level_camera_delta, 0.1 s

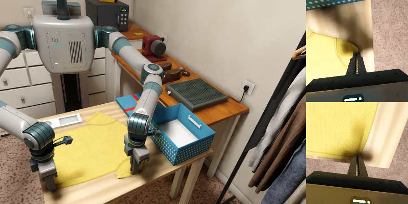R -298 751 479, 0 100 -1, 54 -1 -84, 5. L 8 751 578, 0 100 0, 53 -1 -85, 5. Base. Camera 765, 7 56 83, 99 -12 0

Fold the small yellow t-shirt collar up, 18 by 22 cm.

R499503501499500499501 L500500502500500500501 B500500500
